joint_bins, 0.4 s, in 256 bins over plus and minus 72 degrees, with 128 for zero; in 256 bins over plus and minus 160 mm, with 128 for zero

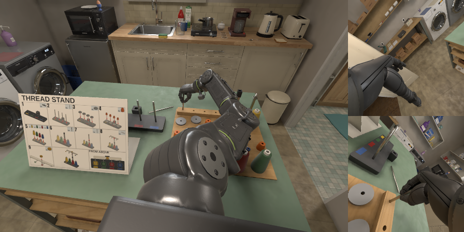R joints -49 49 73 57 99 -60 -69, 135 -780 94, 14 -15 -98, 96 -24 17, 0, tips 13 34 104, 20 43 105, 5 45 106, -8 33 49, -17 32 45. L joints -20 138 54 114 108 -70 61, 446 158 469, 0 0 -100, -100 0 0, 81, tips 13 10 103, 18 -89 104, 3 -90 105, -11 -90 102, -24 -88 86. Torso joints 819. Base. Head -80 42. Camera 65 -84 616, 13 -73 -67, -98 -17 0

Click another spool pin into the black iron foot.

125 128 135 133 125 124 134 0 128 128 128 128 128 128 128 128 128 128 128 128 128 128 128 128 128 128 128 128 128 128 255 128 128 128 128 128 128 128 128 128 128 128 128 128 128 128 128 128 128 128 128 128
